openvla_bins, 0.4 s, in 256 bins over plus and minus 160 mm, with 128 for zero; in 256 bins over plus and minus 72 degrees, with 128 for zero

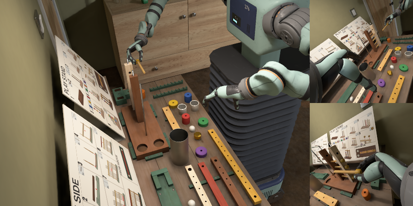R -79 -195 1329, 32 85 -43, -95 26 -18, 13, tips 13 27 105, 18 53 105, 3 52 105. L 213 6 931, -3 55 84, 98 17 -8, 81, tips 13 10 103, 18 -89 104, 3 -90 105. Base. Camera 882, -9 -76 -64

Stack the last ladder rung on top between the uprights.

84 120 97 127 128 128 1 128 128 128 128 128 128 128 128 128 128 128 128 128 128 128 255 128 128 128 128 128 128 128 128 128 128 128 128
